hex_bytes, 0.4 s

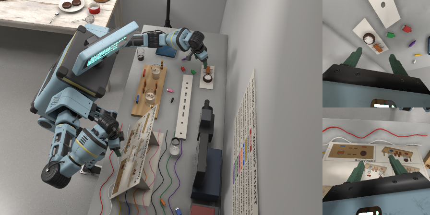R -174 1342 747, 13 99 0, -11 1 99, 72. L 272 1335 1330, 26 95 16, -52 0 85, 78. Base. Camera 1492, 2 80 59, 100 -2 0

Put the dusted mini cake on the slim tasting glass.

8008008008008008005887F56A0B50800800800495800800800
